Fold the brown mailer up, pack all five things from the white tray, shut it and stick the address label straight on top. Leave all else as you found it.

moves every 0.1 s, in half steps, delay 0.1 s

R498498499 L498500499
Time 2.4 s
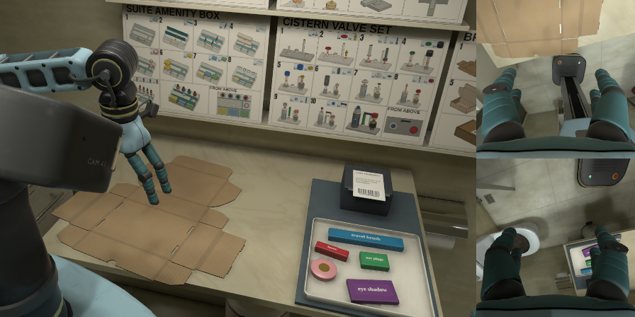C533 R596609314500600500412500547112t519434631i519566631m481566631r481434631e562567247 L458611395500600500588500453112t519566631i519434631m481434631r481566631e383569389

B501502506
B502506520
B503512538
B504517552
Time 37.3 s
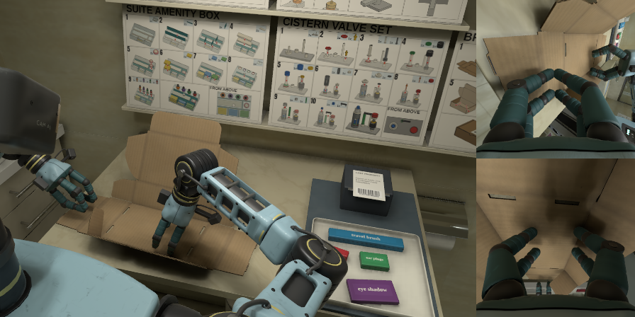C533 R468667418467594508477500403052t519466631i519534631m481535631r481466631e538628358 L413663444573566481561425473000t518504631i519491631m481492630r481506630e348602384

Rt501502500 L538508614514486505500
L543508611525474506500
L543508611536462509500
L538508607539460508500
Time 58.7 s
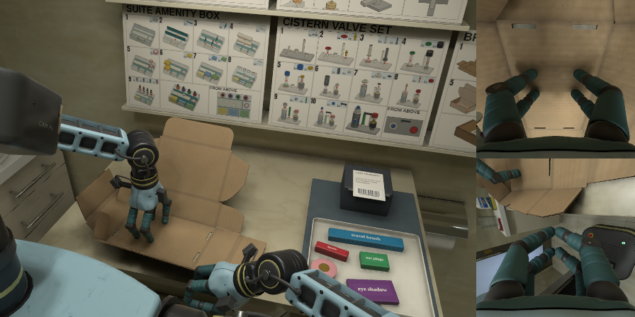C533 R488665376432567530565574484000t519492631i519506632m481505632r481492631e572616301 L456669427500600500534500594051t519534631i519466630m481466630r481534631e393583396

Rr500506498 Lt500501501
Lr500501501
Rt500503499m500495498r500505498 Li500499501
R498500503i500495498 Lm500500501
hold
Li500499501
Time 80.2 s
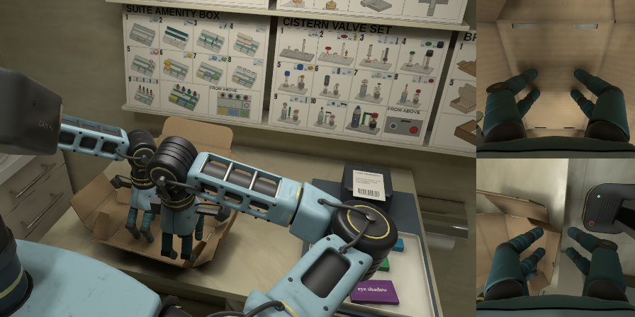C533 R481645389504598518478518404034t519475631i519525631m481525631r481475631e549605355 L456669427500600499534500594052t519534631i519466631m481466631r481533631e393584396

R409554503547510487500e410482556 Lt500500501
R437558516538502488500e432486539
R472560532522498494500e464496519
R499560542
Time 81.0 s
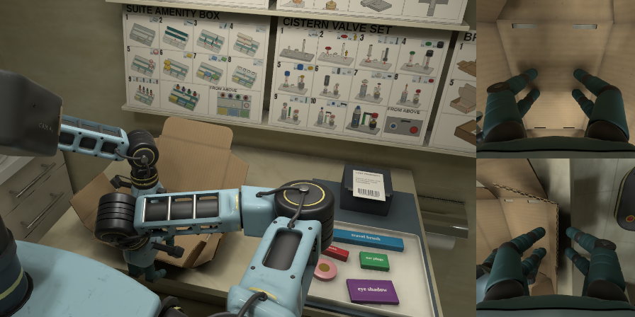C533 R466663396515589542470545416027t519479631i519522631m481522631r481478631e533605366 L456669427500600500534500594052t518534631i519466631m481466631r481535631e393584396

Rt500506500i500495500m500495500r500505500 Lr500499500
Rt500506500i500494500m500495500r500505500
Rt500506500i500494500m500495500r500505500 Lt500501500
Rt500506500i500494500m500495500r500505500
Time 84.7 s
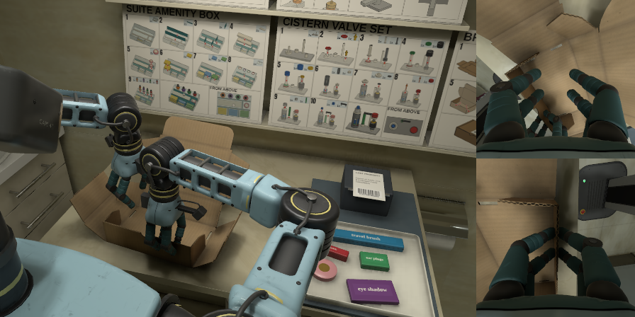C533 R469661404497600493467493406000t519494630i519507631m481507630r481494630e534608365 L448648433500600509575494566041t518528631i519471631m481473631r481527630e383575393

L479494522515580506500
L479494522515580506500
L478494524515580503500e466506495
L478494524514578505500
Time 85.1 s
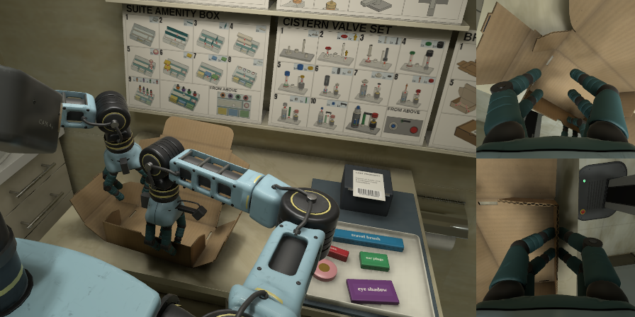C533 R469661404497600493467493406000t519494630i519507631m481507630r481494630e534608365 L444647437503598517597493523041t518529631i519471631m481472631r481528630e378576392

L478498521514578505500
L476506520514572505500
L472522522510558503500
L470540520506538502500
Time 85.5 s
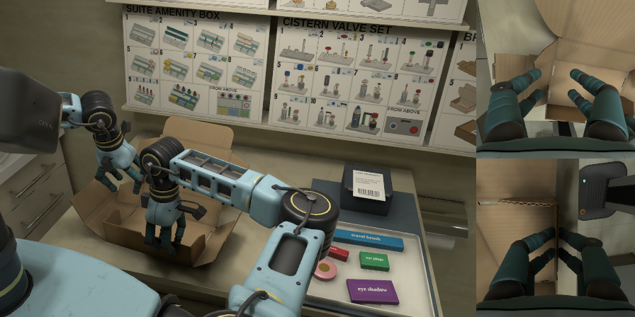C533 R469661404497600493467493406000t519494630i519507631m481507630r481494630e534608365 L440647441510597522597496477041t518529631i519471631m481472631r481528630e371578391

L472560514
L479570509t500495500i500505500m500504501r500496501
L488572503
L497558500t500495500i500501500m500504500r500496500
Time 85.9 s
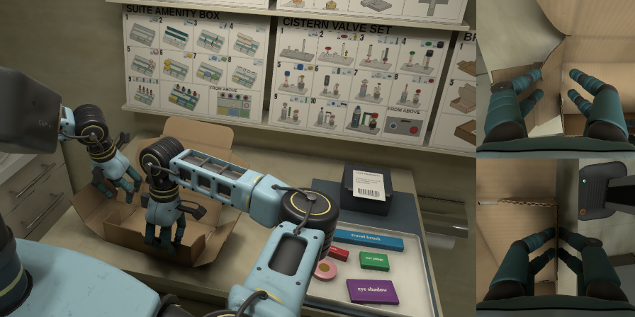C533 R469661404497600493467493406000t519494630i519507631m481507630r481494630e534608365 L436657444512597523594497466039t518526631i519471631m481473631r481527631e367583392

L504536498t500495500i500501500m500505500r500495500
L510516497t500495500i500501500m500505500r500495500
L511506495t500495500i500501500m500505500r500495500e510496503
Rt500513494i500475485 L512504497t500495500i500500499m500505500r500495500
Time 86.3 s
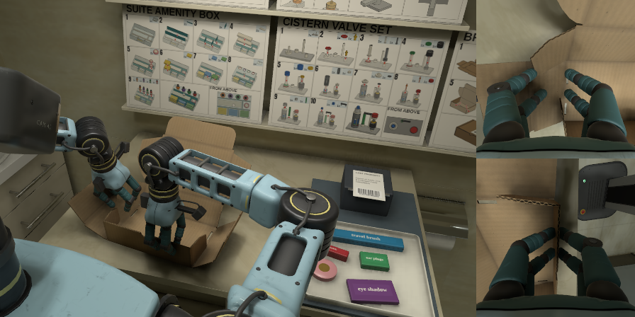C533 R469661404497600493466493406000t519494630i519507631m481507630r481494630e534608365 L435663444511597523594497466040t518520631i519464632m481479631r481522631e367586393

L512502497t500495500i500500499m500505500r500495500
Lt500495500i500500499m500505500r500495500
Lt500495500i500501500m500505500r500495500
Lt500495500i500501500m500505500r500495500
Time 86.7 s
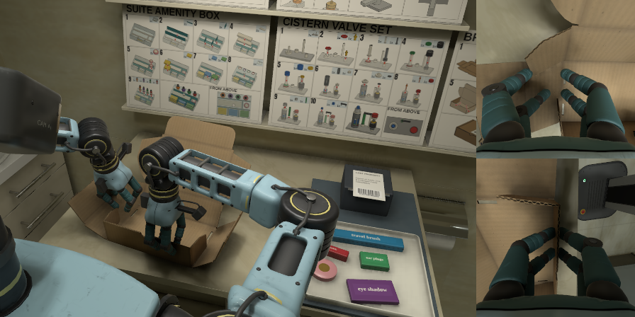C533 R469661404497600493466493406000t519494630i519507631m481507630r481494630e534608365 L437663444512597523594497466040t518514631i519458630m481484631r481516631e369585393

Lt500495500m500505500r500495500
Lt500495500i500501501m500505500r500495500
Lt500495500m500505500r500495500
Lt500496500m500505500r500495500
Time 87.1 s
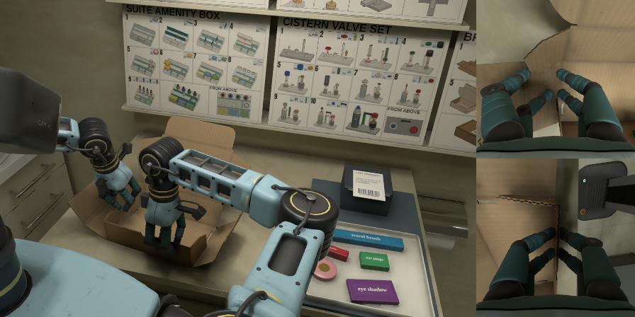C533 R469661404497600493466493406000t519494630i519507631m481507630r481494630e534608365 L437663444512597523594497466035t518508631i519456631m481490631r481510631e369585393

L504500498i500501500m500505500r500495500
L507500497t500498499i500505500m500503498r500497498
Lt500496498i500511500m500507496r500493496
L508502499i500511500
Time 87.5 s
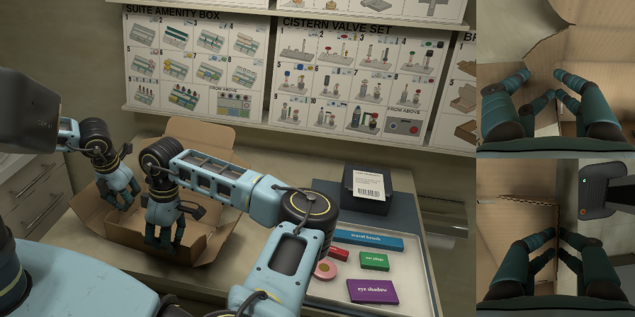C533 R469661404497600493466493406000t519494630i519507631m481507630r481494630e534608365 L437663443512597523594497466033t518504631i519455631m481493631r481507631e369585393

L510502497t500496499i500512500m500507497r500492497
Lt500498499r500493497
L510502497
L511502495
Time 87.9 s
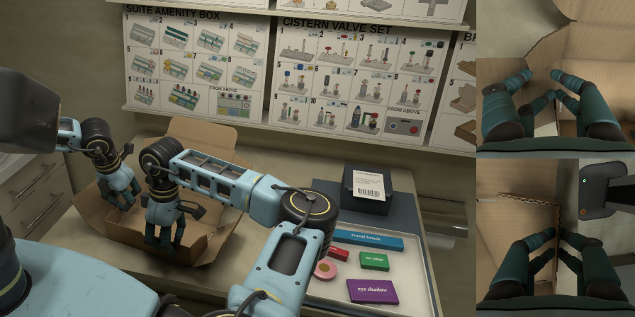C533 R469661404497600493466493406000t519495630i519508631m481507630r481493630e534608365 L438663443511597523594497466026t518500629i519458631m481494630r481506630e370585393

L511502495m500506497r500494497
L511502495
L510504493
L508506489
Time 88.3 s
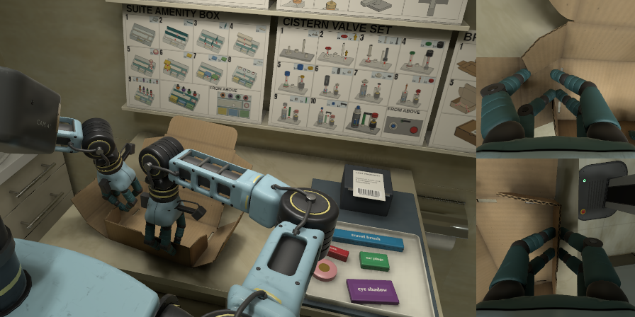C533 R469661404497600494466493406000t519495630i519508631m481507630r481493630e534608365 L439663443511597523594497466028t518500628i519455631m481494630r481506630e370584393

L505510484
L501514478m500505497r500495497
L501514478
L501512481
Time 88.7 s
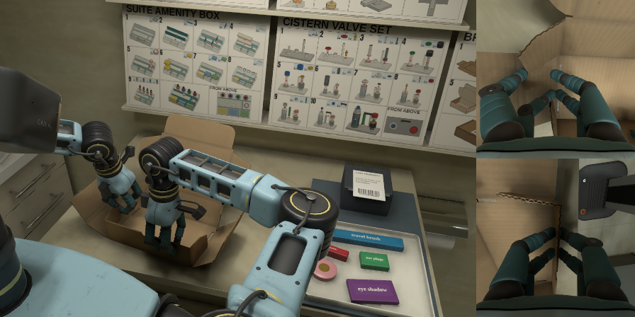C533 R469661405497600493466493406000t519495630i519508631m481507630r481493630e534608365 L439664441511596524594498466033t518500628i519451630m481494630r481506630e370584393

Lt500506501i500519500m500499499r500501499
L501506488498500499500t500517503i500522501m500488501r500513501
L501504491t500523503i500525501m500481502r500520502
L499504494t500518501i500527500m500481501
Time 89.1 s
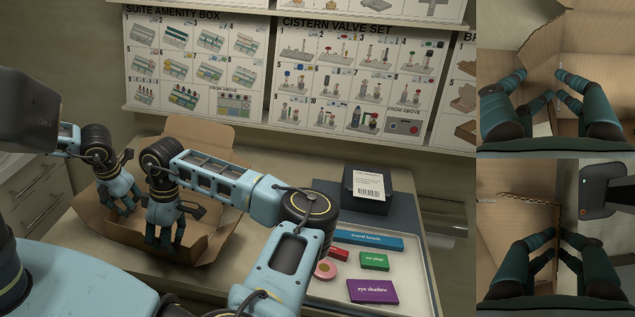C533 R469661404497600493466493406000t519495630i519508631m481507630r481494630e534608365 L438665440511596524594498466044t518511631i519450631m481488630r481512630e369584393

L500502497t500510500i500532499m500485501
L500502497i500535497m500494500r500504500
L501502498i500538496
L501502498i500541494
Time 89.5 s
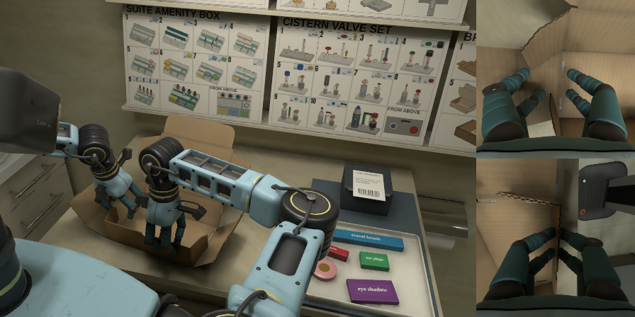C533 R469661404497600493466493406000t519495630i519508631m481507630r481493630e534608365 L437664440511596524594498466054t518524631i519454632m481476630r481526631e368584393

L501502498i500543491
Rt500512495i500474484r500521488 L503502500i500545489r500499500
L503504500i500546487
L503504500i500547485m500494502
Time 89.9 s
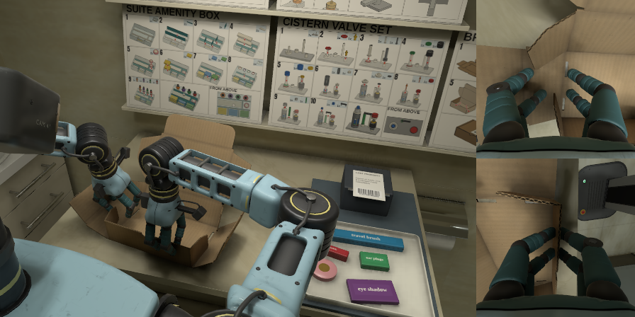C533 R469661404498600493466493406000t519495630i519508631m481507630r481493630e534608365 L436664441511596524594498466043t518525631i519466633m481477630r481525631e368584392

L498502503i500510497
L495498504i500483506
Li500476509
Li500482506
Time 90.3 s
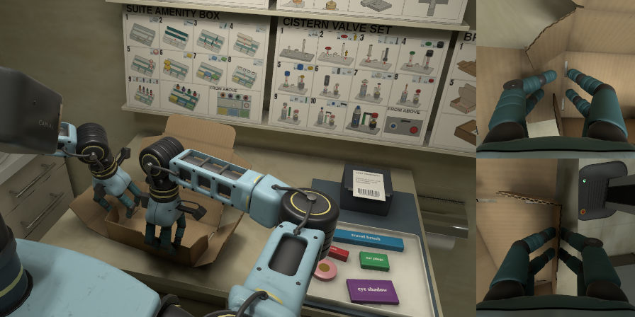C533 R469661404497600493466493406000t519495631i519508631m481507630r481493630e534608365 L436665441512597523594497466019t518525631i519489627m481473631r481525631e367585392

L498500499i500490502m500499500
hold
Lm500501500
hold
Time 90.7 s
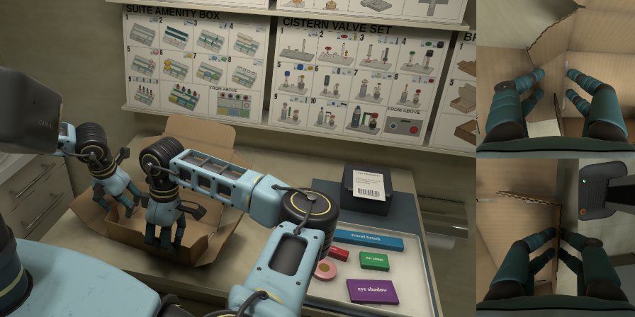C533 R469661404497600493466493406000t519495631i519508631m481507630r481493630e534608365 L436664441512597523594497466032t518525631i519476631m481473631r481525631e367585392

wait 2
L500500497m500501500
hold
Lm500501500
hold
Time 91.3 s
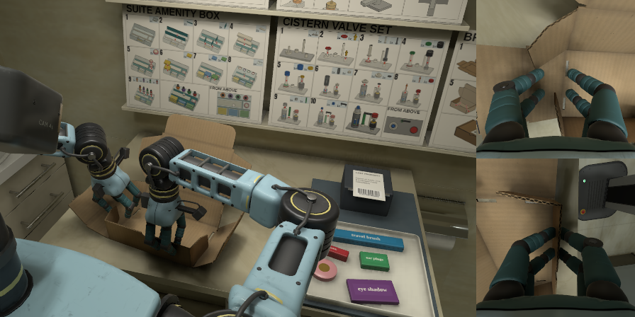C533 R469661404497600493466493406000t519495631i519508631m481507630r481493630e534608365 L436664441512597523594497466033t518525631i519475631m481474631r481525631e367585392

Lm500501500
hold
Rt499517491i500466476m500472481r500528481 L498498499t500511500i500489501m500489500r500511500
Rt499518490i500465475m500470480r500530480 L497498498500502500500i500489500m500487499
Ri500464474m500470479 L494496498500504500500i500491500m500486499
R499508502500500500500t500518490i500465475 L494496498m500489499
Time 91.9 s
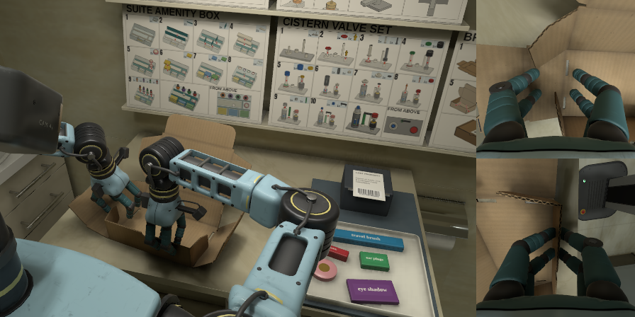C533 R469661404497600493466493406000t518495630i519508631m481506630r481494630e534608365 L435664440512597523594497465051t518534631i519467631m481467631r481533631e366585392

L493494500500504500500
L494494498500504500500
L493496500500504500500m500499500
L494496501500504500500m500501500
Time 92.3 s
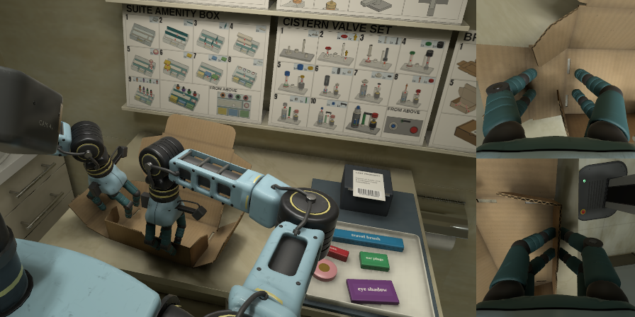C533 R469661405498600493466493406000t519495630i519508631m481506630r481494630e534608365 L434663440512597523593497463054t518535631i519465631m481459630r481535631e365585391

L499496509m500504501
R499508502500500500500 L506496522m500505501
L512500531t500495500i500505500m500505501r500495500
L515500531m500505500
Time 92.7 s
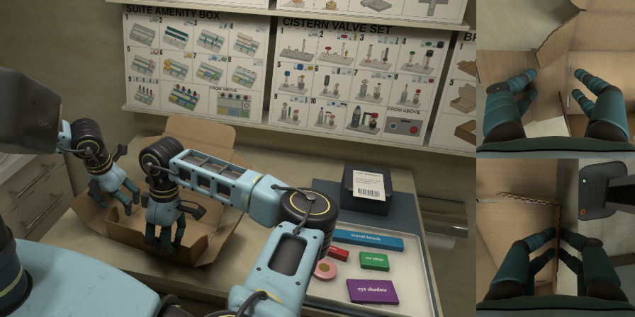C533 R469661405498600493465493406000t519495630i519508631m481506630r481494630e534608365 L434662442513597523592497462054t518535631i519465631m481463631r481535631e365585391

L512500521t500495500i500505500m500505500r500495500
L510500510t500495500i500505500m500501500r500495500
R499508502502502501500 L509500501t500495500i500505500m500501500r500495500
L508502499t500495500i500505500m500501500r500495500
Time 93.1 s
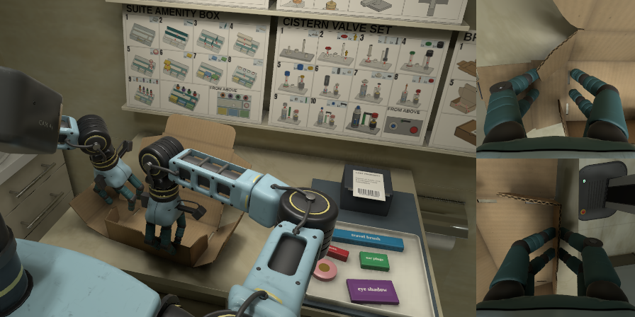C533 R469661405498600493465493406000t519495630i519508631m481506630r481494630e533608365 L436663446512597522592497462042t518529631i519471631m481464631r481529631e368586393

L507502497t500495500i500505500m500500499r500495500
L507502497t500494500i500505500m500500499r500494500
L508502496t500495500i500505500m500500499r500494500
L508500496t500495500i500505500m500501500r500494500
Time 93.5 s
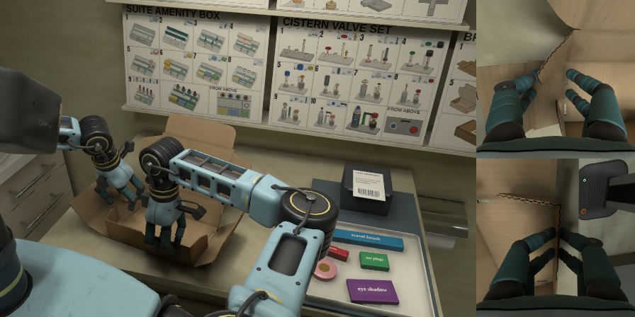C533 R469661405498600494465493407000t519495630i519508631m481507630r481494630e534608365 L437663446512597523592497462029t518522631i519476631m481460631r481523631e369586393

L507500497t500495500i500505500m500501501r500494500
R499508502500502500500 L507500497t500495500i500505500m500501501r500494500
L507502497t500494500i500505500m500501501r500494500
L507502497t500494500i500505500m500501500r500494500
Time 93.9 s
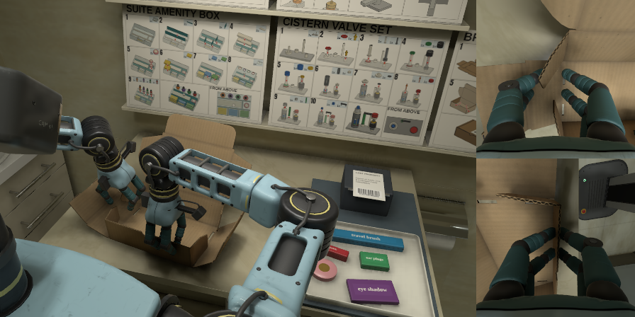C533 R469661405498600494464493407000t519495630i519508631m481507630r481494630e534608365 L438663445512597523592497462018t518516631i519481631m481455631r481516631e370586394

L508502496t500494500i500506500m500500499r500494500
L508502496t500494500i500506500m500500499r500494500
R500508503 L508502496t500494500i500506500m500501501r500494500
L507500497t500495500i500506500m500502501r500494500
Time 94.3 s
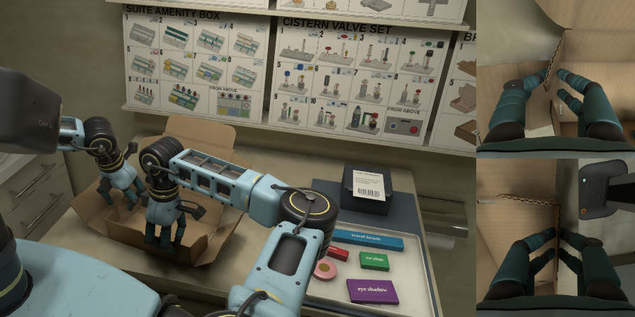C533 R469661405498600493464493407000t519495630i519508631m481507630r481494630e534608365 L440663445512597523592497461005t518508631i519487632m481451630r481510631e371586394

L507500497t500498499i500505498m500508501r500496498
R499508504500502500500 L507500497t500491495i500516492m500524500r500485492
L508502496t500483489i500528483m500539496r500476483
L511502495t500480487i500531479m500546493r500474481
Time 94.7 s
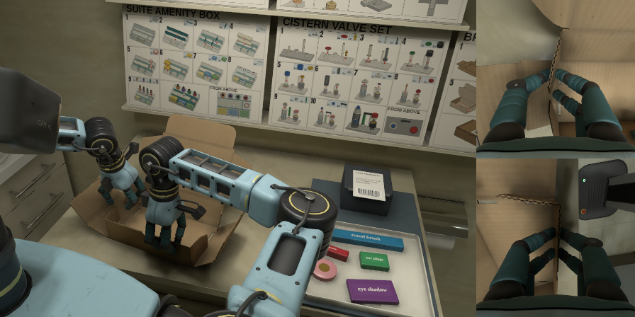C533 R469661405498600493464493407000t519495630i519508631m481507630r481494630e533608365 L440663444512597523592498461000t518505631i519491631m481449631r481499627e371586394

R498508503502502501500 L511502491m500546492r500484488
Rt500520487i500466477 L512504487r500496497
L510508480r500503504
L507514473
